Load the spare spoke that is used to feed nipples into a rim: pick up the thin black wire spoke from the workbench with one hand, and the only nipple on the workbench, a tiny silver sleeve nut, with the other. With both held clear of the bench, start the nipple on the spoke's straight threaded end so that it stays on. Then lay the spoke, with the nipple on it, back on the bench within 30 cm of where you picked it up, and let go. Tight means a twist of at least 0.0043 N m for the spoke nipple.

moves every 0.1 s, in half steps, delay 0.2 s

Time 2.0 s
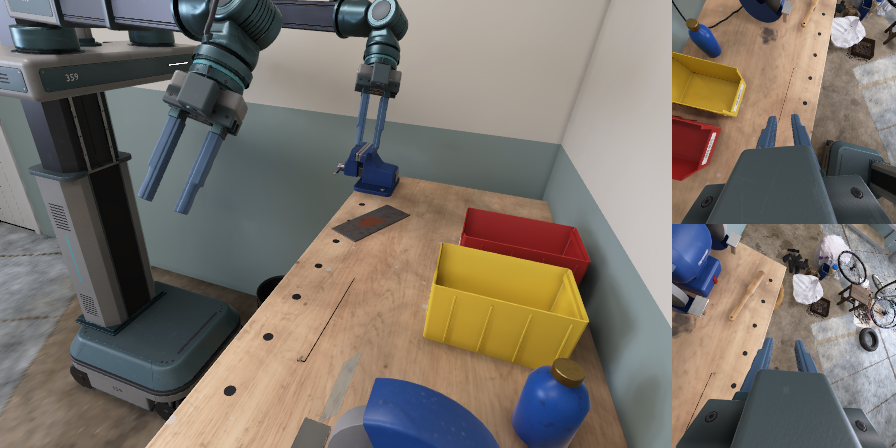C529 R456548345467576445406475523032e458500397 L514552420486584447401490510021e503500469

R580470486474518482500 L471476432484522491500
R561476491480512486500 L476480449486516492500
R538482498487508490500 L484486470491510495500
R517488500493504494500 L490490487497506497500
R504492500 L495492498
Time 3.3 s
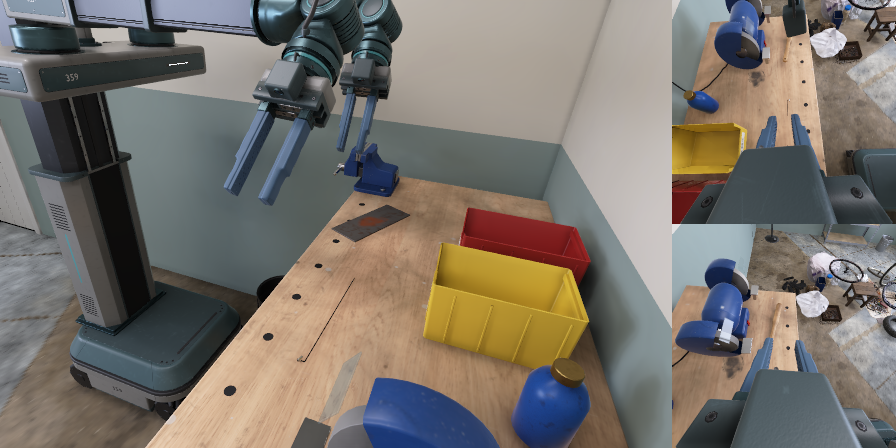C529 R476542340467567434409496541032e477499398 L507548402481577439404500530021e499499458

hold
L499494503498500501500
R499498503 L499498503
R497506503e504512500 L499506503e502512499
R497514503e504522500 L499516503e502522499
R499522503e504530500 L499524503e502530499
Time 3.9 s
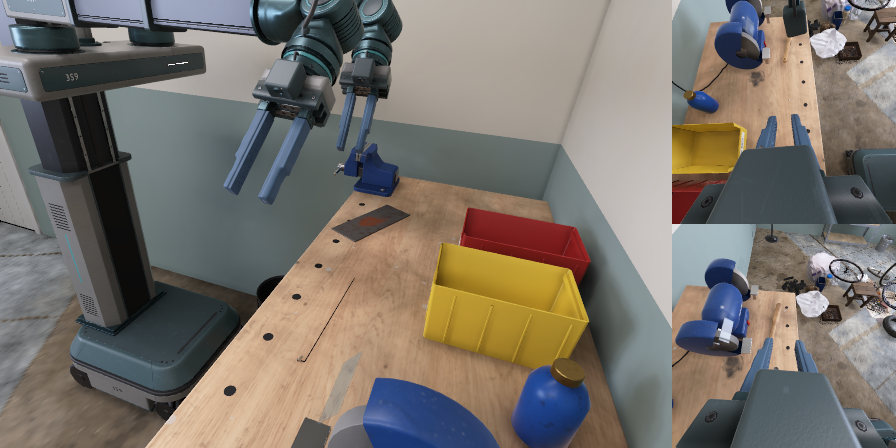C529 R476543341467567434409496541032e477501398 L507548403481577439404500530021e500501458

R499532503e504536499 L497532503e501536497
R499540503e503542497 L497540503e500542496
R499546503e502544495 L499548503e502544493
R499548503498500501500e502544495 L499550503e501544491
R499546503e502542495 L499548503e502542493
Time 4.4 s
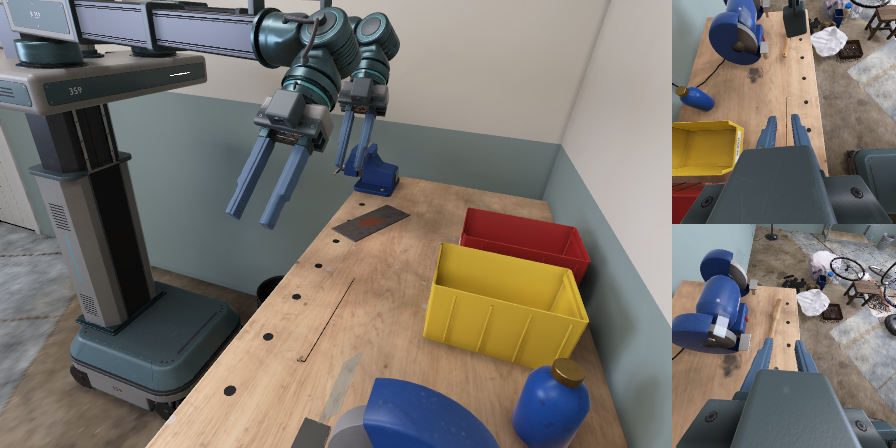C529 R476554341467568434409496541032e477511398 L507560403481577439404500530021e499511458

R499546503e503542497 L499546503e502542495
R499544503e501542497 L499544503e501542497
R497542503e502542499 L499544503e501542497
R497546503e501542497 L499546503e500542496
R499546503e503542497 L499548503e500542496
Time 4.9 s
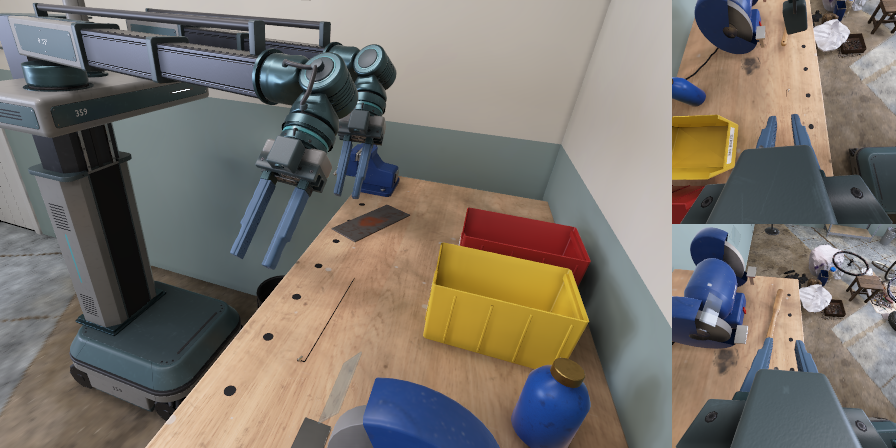C529 R476565341467568434409496541032e477523398 L507571402481578440404500530021e499523457

R499544503e503542497 L499546503e501542497
R499544503e504542499 L499546503e501542497
R499544503e503542497 L499546503e501542497
R499544503e503542497 L497546503e501542497
R499544503e503542497 L497546503e501542497
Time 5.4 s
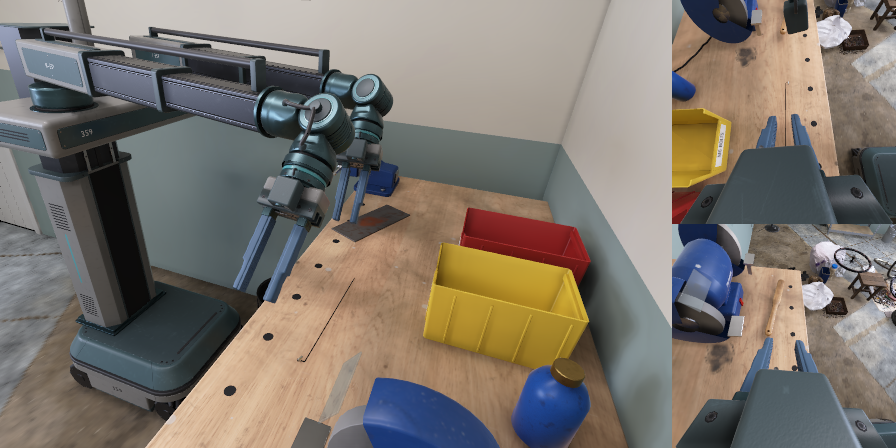C529 R476579341467568435409496541032e477536397 L507585403481578440404500530021e499536457

R499544503e504542499 L499544503e501542497
R499542503e504542499 L499544503e504542499
R499544503e504542499 L499546503e503542497
R499546503e503542497 L499546503e503542497
R499544503e503542497 L498544501e503542497
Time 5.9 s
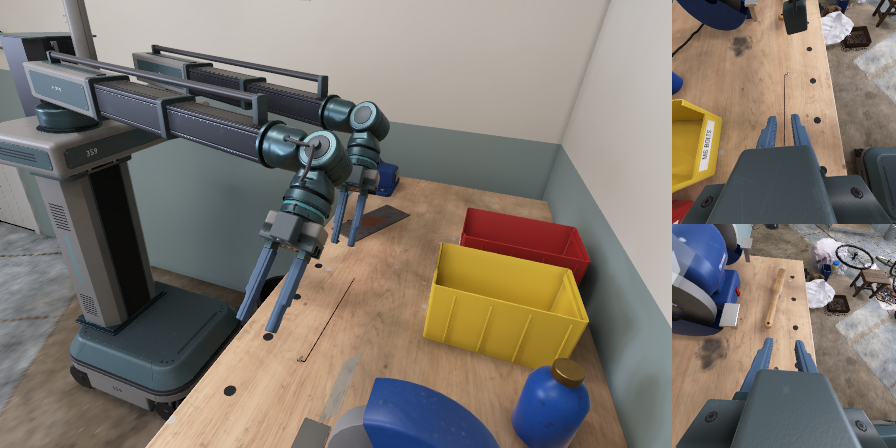C529 R476592341467568434409496541032e477548398 L506598403481578440404500529021e499548457

R499544503e501542497 L499546503e503542497
R499542503e502542499 L499544503e503542497
R499544503e501542497 L499544503e503542497
R499542503e502542499 L499544503e502542499
R499536503e504542500 L499538503e503542501
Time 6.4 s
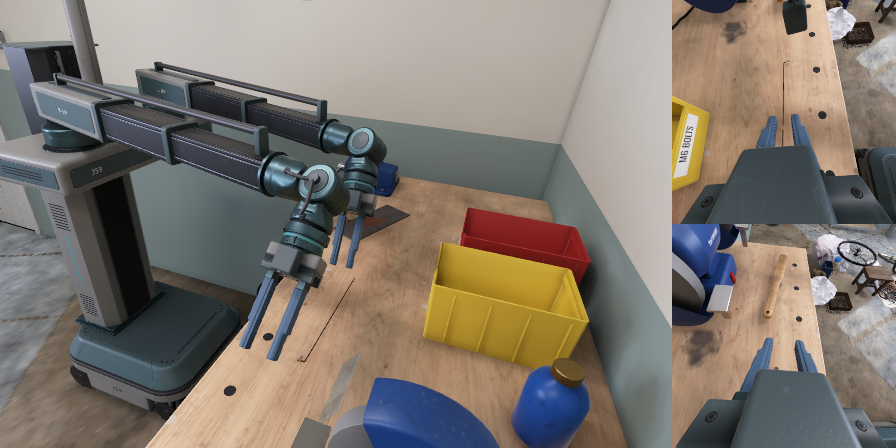C529 R476604341467568434409496541032e477561398 L506610403481578440404500530021e499561457

R499526503e505538502 L499528503e504538505
R499516503e504524500 L499516503e503524501
R499504503e504510499 L499504503e502510499
hold
hold
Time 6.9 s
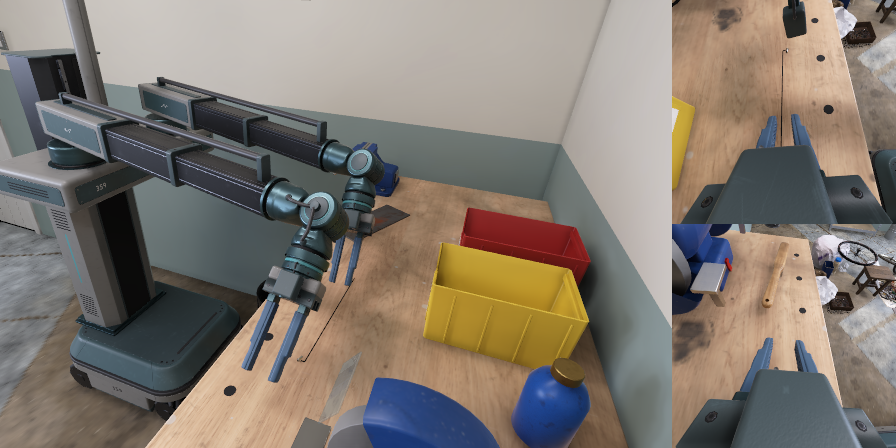C529 R476612341467567433409496541032e477569398 L506618403481576438404500529021e499569458

L507480506491504504500
L513470510483508505500
L511476511488506503500
hold
hold
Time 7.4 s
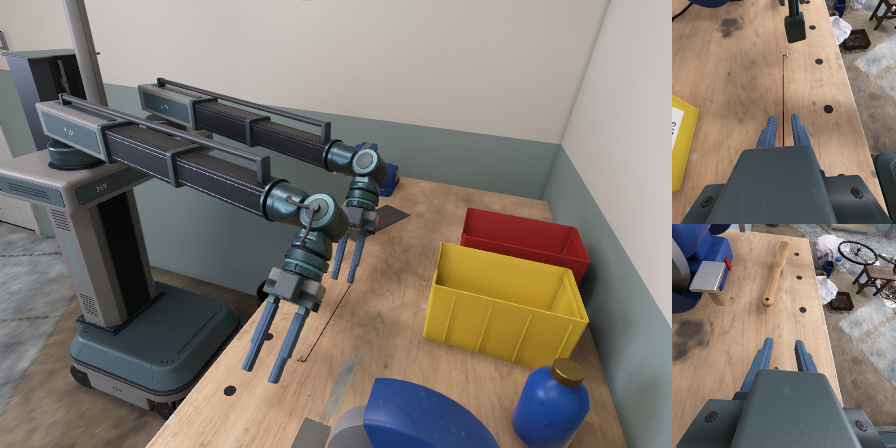C529 R476612341467567433409496541032e477569398 L509614404477571433406500533021e504569462

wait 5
R499496503
L499496503
R498498501 L499498503
hold
R499498503 L500498500
R499498503 L501498502
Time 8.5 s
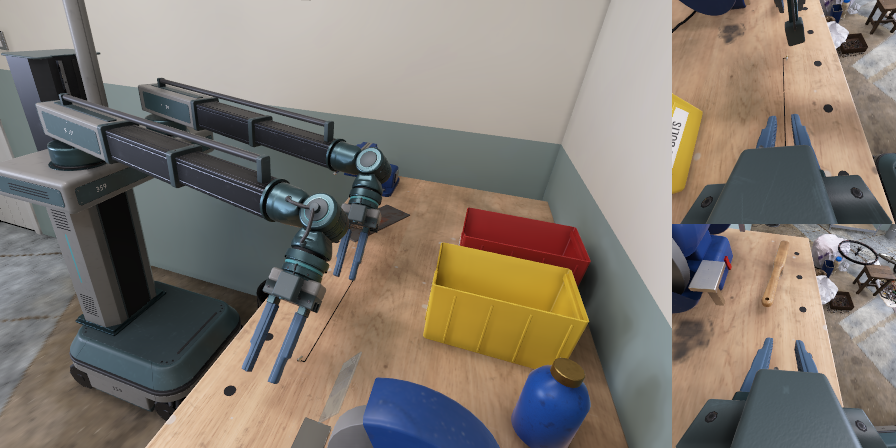C529 R476612341467567433409496541032e477570398 L508615404477571433406500533021e504570462

R499500503 L499500503
R499500503 L499500503
R499500503 L498500501
R499502503 L498500501
R499502503 L499502503
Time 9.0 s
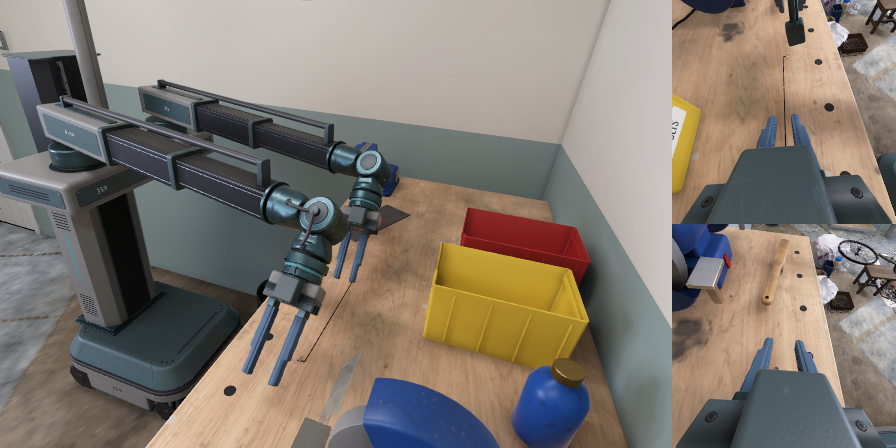C529 R476613341467567433409496541032e477571398 L509616404477571433406500533021e504571462

R498502501 L499502503
R498502501 L499502503
R499502503 L499502503
R499504503 L499502503
R499504503 L499504503
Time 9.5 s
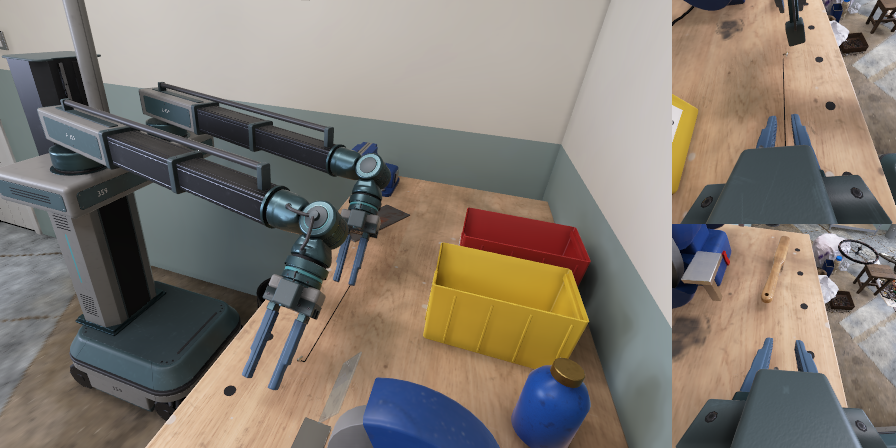C529 R476616341467567433409496541032e477573398 L509618404477571433406500533021e504573462

R499504503 L499504503
R499504503 L498504501
R499504503 L498504501
R498504501 L499504503
R498506501 L499504503
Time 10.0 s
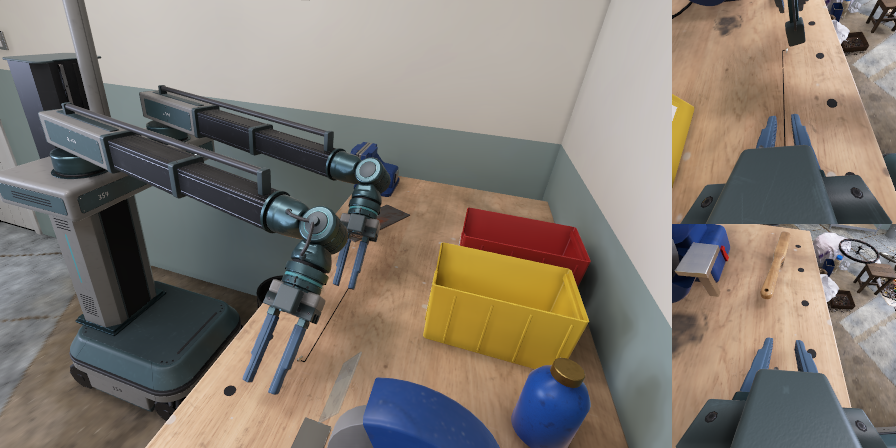C529 R476618341467567433409496541032e477576398 L508620404477571433406500533021e504576462

R499506503 L499504503
R499506503 L499504503
R499504503 L499504503
R499504503 L498506501500500500500
R499506503 L498506501
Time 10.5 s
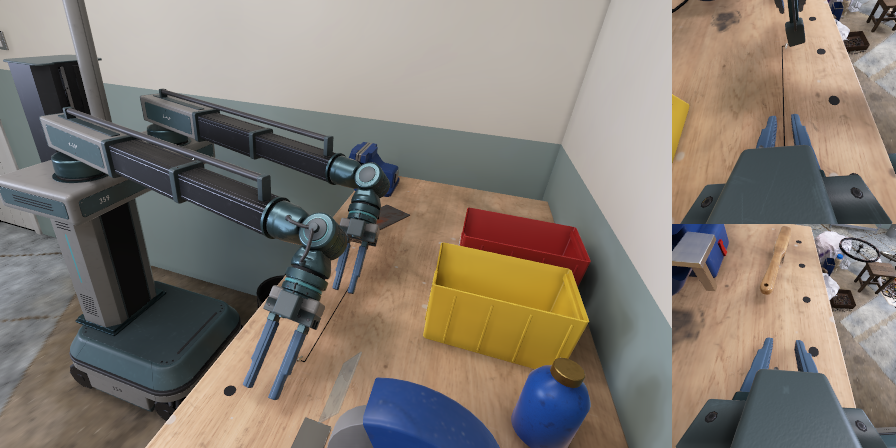C529 R476621341467567433409496541032e477579398 L509623404477571433406500533021e504579462

R500506500 L499506503
R498506501 L499504503
R499494503 L499494503
hold
hold
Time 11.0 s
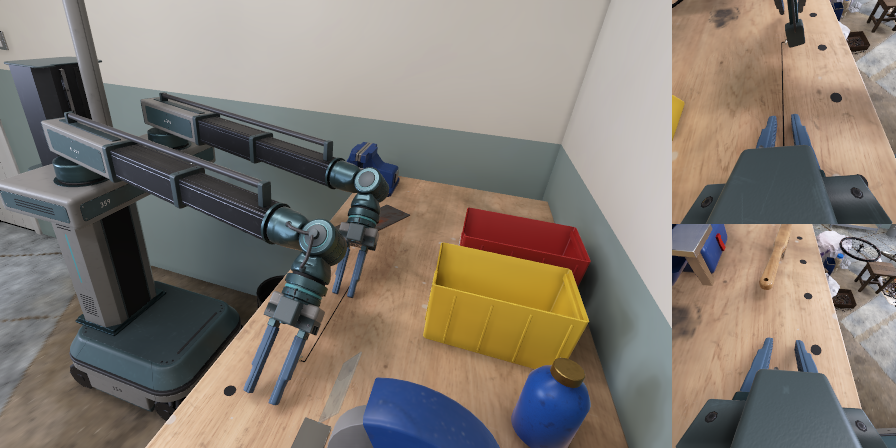C529 R476623341467567433409496541032e477581398 L508625404476570433406500533021e504581462

hold
hold
L500496500
L502498499502500499479
hold
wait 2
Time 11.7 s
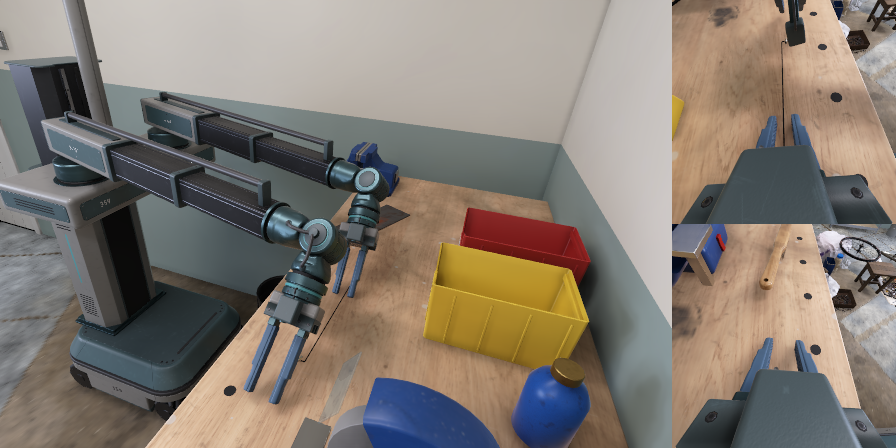C529 R476623341467567433409496541032e477580398 L509625404477571434406500533021e504580462

L500498500500500500500
hold
hold
hold
R498492501 L500492500
R498480501e502484499 L500480500e501484497
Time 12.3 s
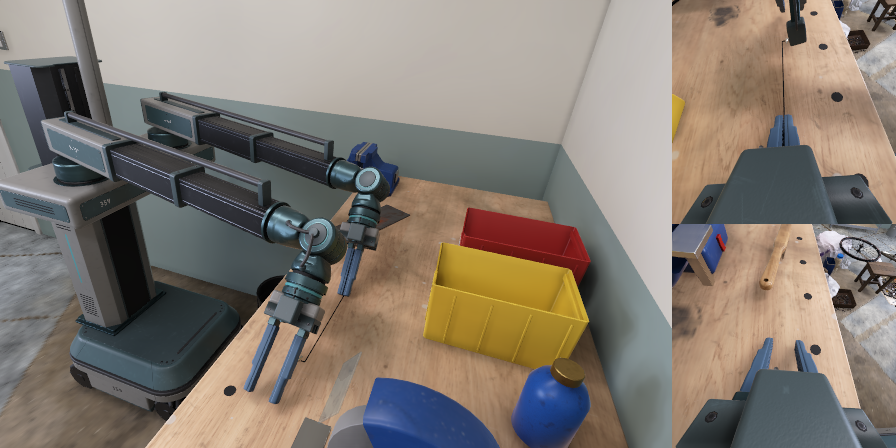C529 R476623341467567433409496541032e477580398 L509625404477571434406500533001e504580462

R498460501e502468499 L498462501e502468499
R499446503e503458501 L497446503e501458502
R499438503e504456505 L499438503e502456506
R499440503e504456505 L499440503e504456505
R499444503e503456501 L499444503e503456501
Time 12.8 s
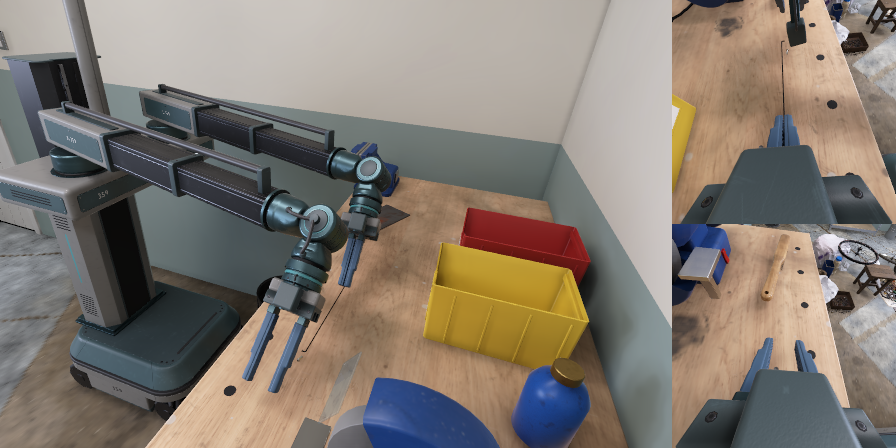C529 R476612341466565432409496541032e478572399 L509615404476570433406500533001e504572462

R499454503e501458497 L499454503e500458496
R499470503e500470496 L499470503e500470494
L498486501
hold
hold
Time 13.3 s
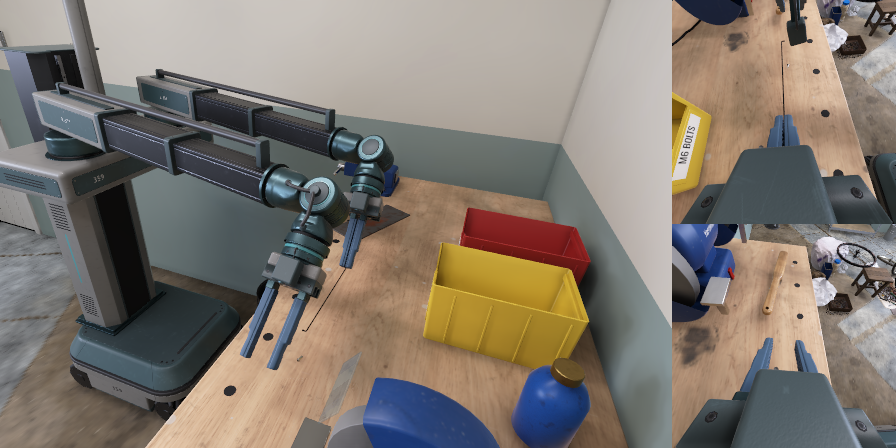C529 R476605341467567433409496541032e477562398 L509608404477571434406500533001e504562462

hold
R499496503 L500494504501498502500
R504504509505500496500 L501494513502492510500
R510516520510502494500 L505492524506484521500
R518528534520502490500 L508492542511470539500
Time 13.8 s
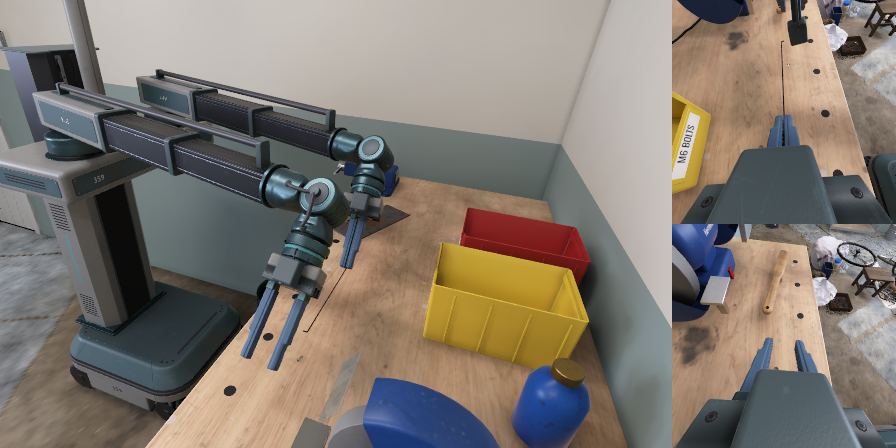C529 R477606341468568434409496541032e477563398 L509608405476571434405496530001e505563462

R525538548526502485500 L512488558517460554500
R530540555529502482500 L512486564518458557500
R530538555529502482500 L511486562520458557500
R525528548525502486500 L508488553517464549500
R522518539520502490500 L506488543515472539500
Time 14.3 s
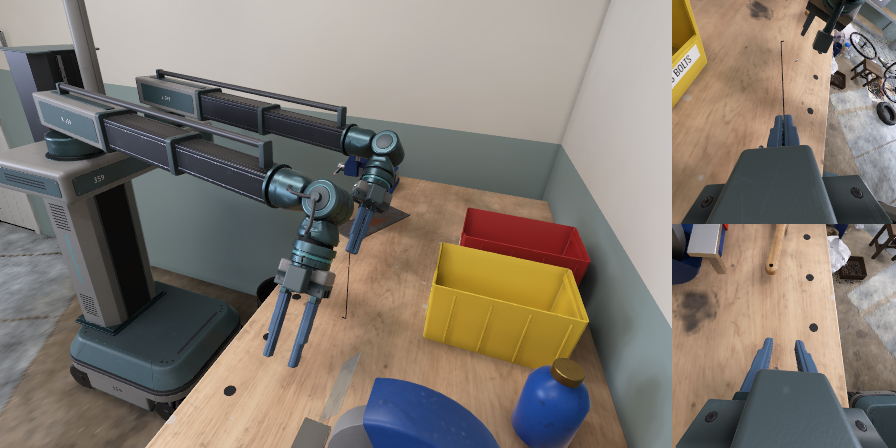C529 R485618354478587455410499543032e479563398 L513606420466568435416447489001e513563474

R515510526514500492500 L503490529510482526500
R507504517509500494500 L502490516506490515500
R502500510 L499494509503496507500
L500494504501498502500
hold
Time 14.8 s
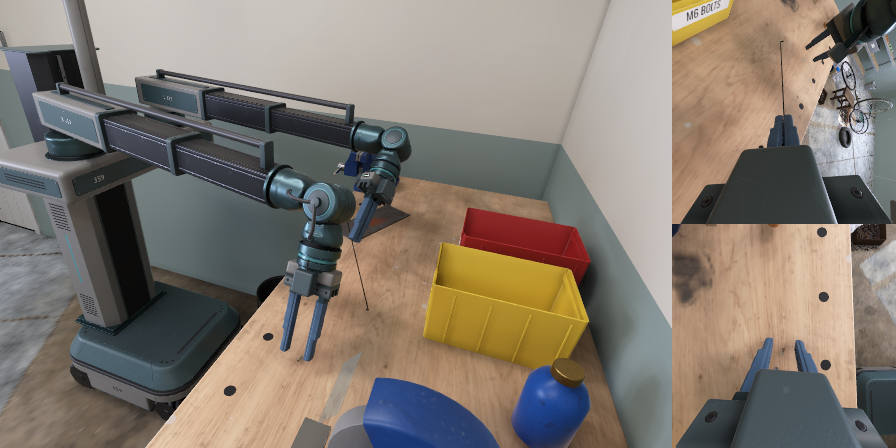C529 R488621359482591463410500543032e479563398 L514605425462566435429434475001e517563480

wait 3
R498494501
hold
R498494501
hold
hold
R498494501502510499487
R496494501502520499500
R496494501500514500500
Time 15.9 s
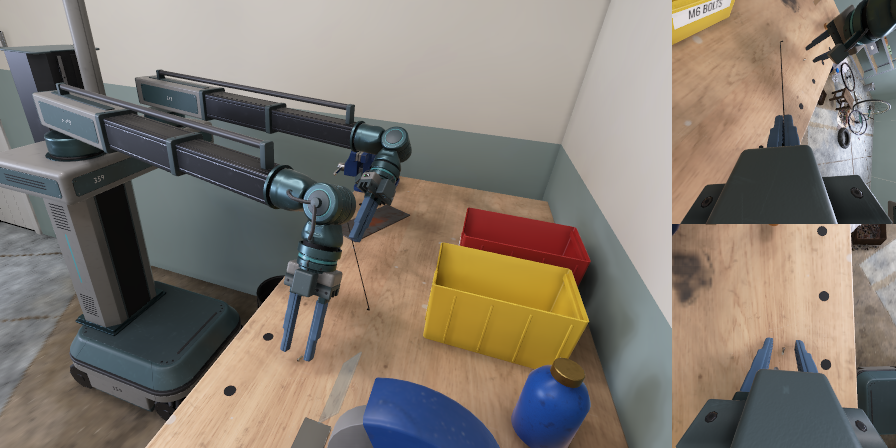C529 R488621359482591463410500544032e480563397 L514605425462566435429434475001e516563480

L499496503
hold
hold
hold
hold
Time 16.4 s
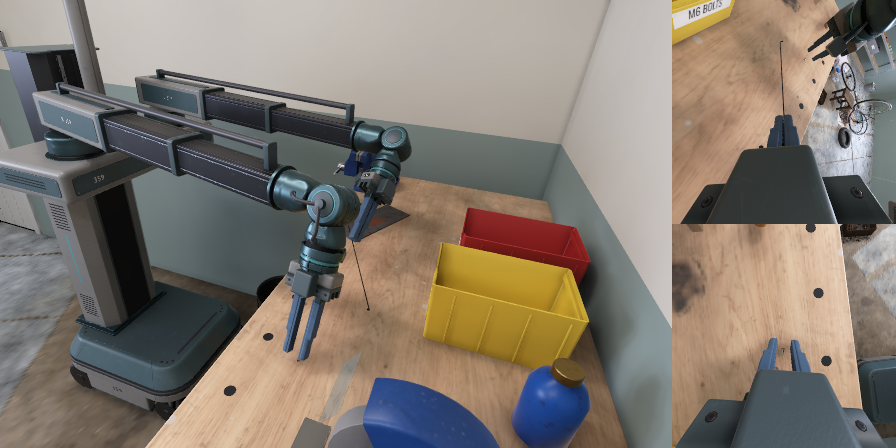C529 R487621359479591465414500551019e481563397 L514605425462566435429435474001e516563480

hold
R499496503 L499496503
R499498503 L499498503
hold
R498498501 L498498501
R498500501 L498500501
R501502502 L498502501
R501502502 L499502503
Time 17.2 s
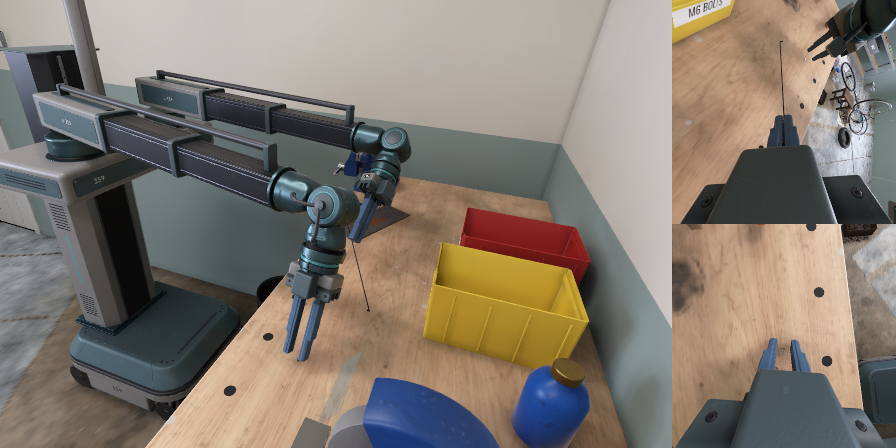C529 R487622359479591465414500551019e481564397 L514606425462566435429434474001e516564480

R499502503 L499504503
R498504501 L499504503
R498504501 L498504501
R499504503 L499504503
R499504503 L499504503
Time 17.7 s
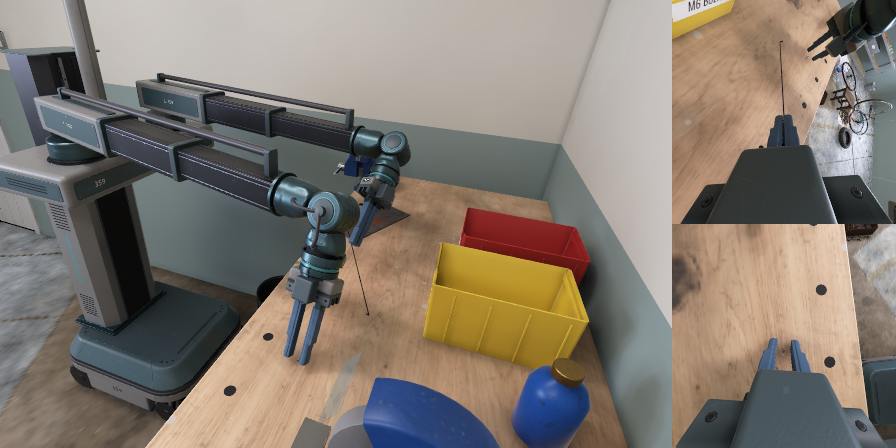C529 R488624359479591465414500551019e481566397 L514608425462566435429434474001e516566480

R499504503 L499504503
R498504501 L498504501
R498504501 L498504501
R499494503e502498499 L499494503e502498499
hold
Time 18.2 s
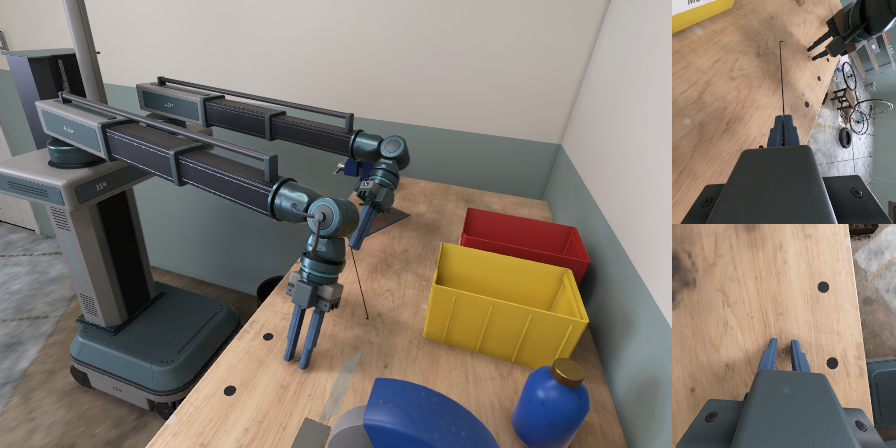C529 R487626359479591465414500551018e481569397 L514610426462566435429434475001e516569480

L500494500
hold
R498494501
hold
R499494503500502500500
R498494507500502500481
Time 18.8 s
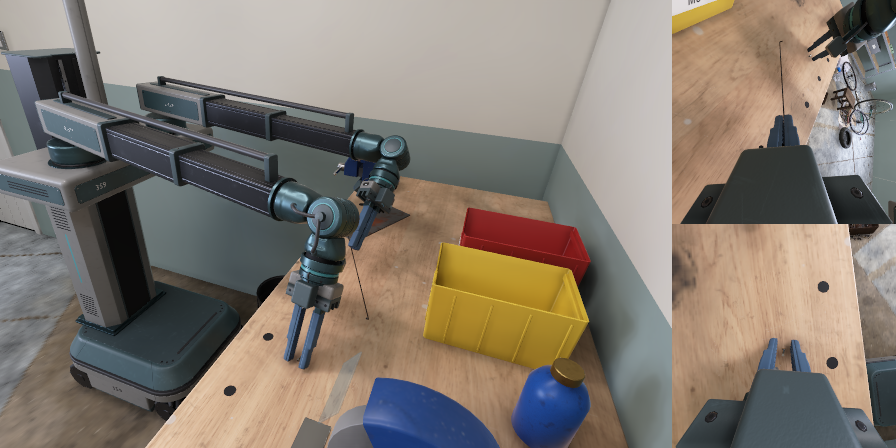C529 R488626359479591465414500551019e481568397 L514610426462566435429434474001e516568480

hold
hold
hold
hold
hold
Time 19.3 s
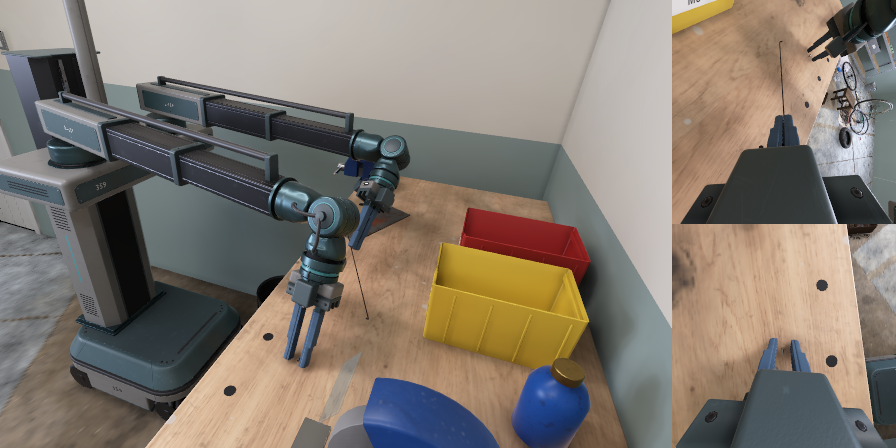C529 R488626360479591465415500552011e481568397 L514610426462566435429434474001e516568480

hold
hold
R501490502 L499490503
R501478502e502484499 L499480503e502484499
R498462501e502470499 L499464503e502470499
R496448501e503460503 L498448501e504460500
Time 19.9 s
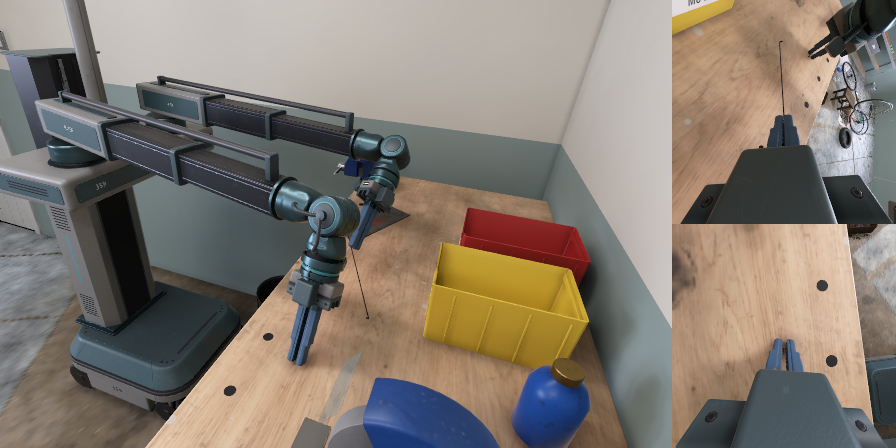C529 R488624360479591465415500552006e481567397 L514609426462566435429434474001e516567480

R499440503e505456507 L498440501e506456504
R499440503e507456506 L499440503e506456504
R498442501e503458503 L499444503e503458503
R498442501e503458501 L498446501e503458501
R498446501e502458499 L498450501e502458499
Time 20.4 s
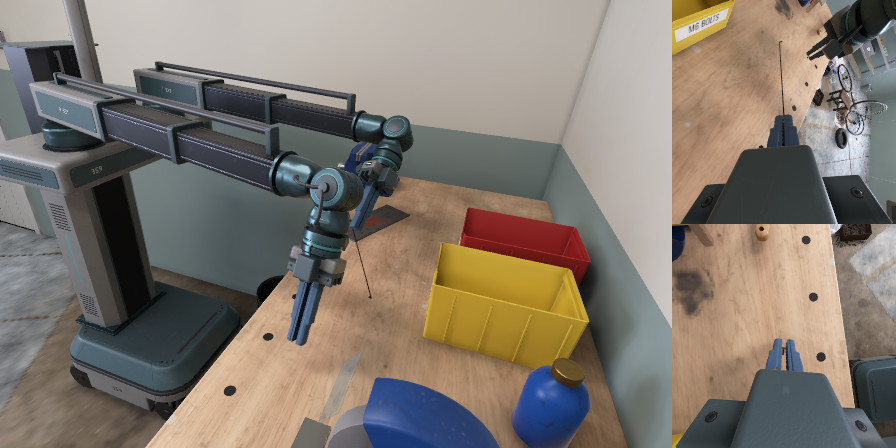C529 R488610360478591464415500552006e481554398 L514594426462565434430433475001e517554481

R499456503e500458494 L499458503e500458496
R499472503e500476496 L499474503e500476496
hold
hold
hold
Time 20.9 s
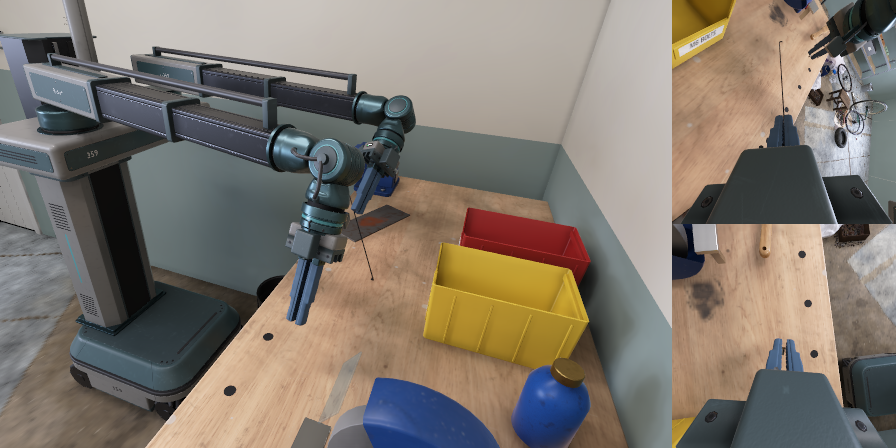C529 R488604360479591466415500552006e481546397 L514588426462566435429434474001e516546480

hold
L507494519501496502500
L522492539502492506500
L536490563502486510500
L546488583503482514500
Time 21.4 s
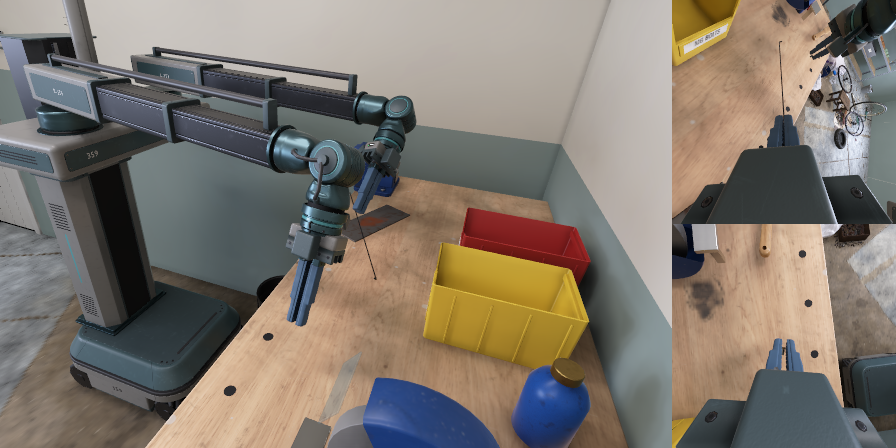C529 R488604360479591466415500552006e481546397 L516588429463566435431433472001e518546484

R500494504 L550488594504480516500
R502496506500498500500 L549490599504480516500
R503496507502496499500 L545488598504480516500
R504496511504492500500 L541488600502478516500
R507498519504488500500 L539488599502478516500
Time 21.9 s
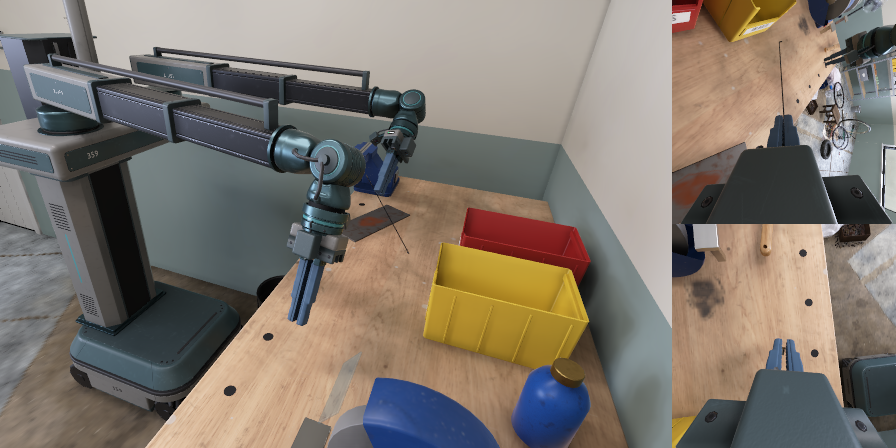C529 R488604361479592466414500551006e481546398 L530586454466563430448426458001e528546508

R514502529509480501500 L538490601502480516500
R523506547515466500500 L533488601502480516500
R534508566520452501500 L530488598502482516500
R542508585524440501500 L523490581501484514500
R548510599527430498500 L516492563502488510500
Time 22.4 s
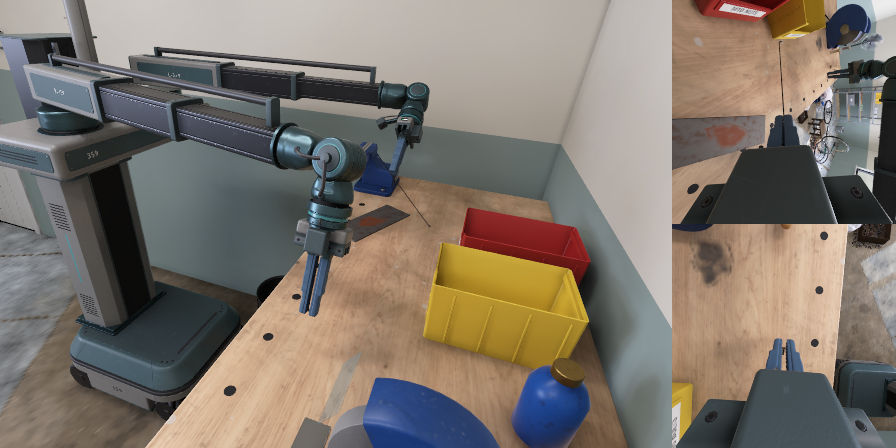C529 R494606371487595472403494525006e482546403 L541584481471560426470420448001e535546535

R547508604526426496500 L509492544500492506500
R545504605523426493500 L506492532500494504500
R543500605522424491500 L502494523501496504500
R540498607521424488500 L503494518501496502500
R538494608518426485500 L501494514501498502500
